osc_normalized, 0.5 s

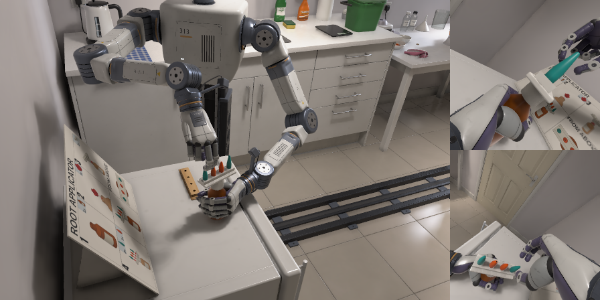R 592 136 1070, 1 1 -100, 82 58 2, 27, tips 15 26 125, 24 67 125, 6 68 125, -10 40 66, -21 39 59. L 575 118 921, 28 -96 -6, -96 -28 -4, 0, tips 16 -35 121, 22 -57 124, 5 -45 120, -13 -50 120, -28 -62 108. Base. Camera 1333 311 1638, -81 -14 -57, -19 98 3

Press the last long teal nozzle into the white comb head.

[-0.002, -0.324, 0.242, 0.000, 0.000, 0.000, 0.45, 0.000, 0.000, 0.000, 0.000, 0.000, 0.000, 0.000, 0.000, 0.000, 0.000, 0.000, 0.000, 0.000, 0.000, 0.000, 0.000, 0.001, 0.018, 0.000, 0.000, 0.000, 0.60, 0.000, 0.223, 0.060, 0.008, -0.153, 0.027, 0.000, -0.108, 0.015, -0.008, -0.094, 0.009, -0.003, -0.080, 0.004, 0.000, 0.000, 0.000]
